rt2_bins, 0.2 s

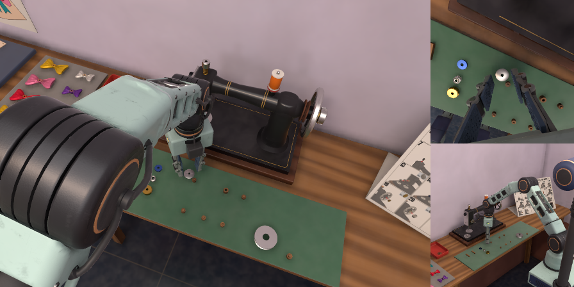R 596 -40 49, 0 1 -100, 63 -78 0, 38. Base. Camera 244 -183 750, 53 12 -84, 31 -95 6

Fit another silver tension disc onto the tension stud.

0 128 127 124 128 128 128 186 128 128 128
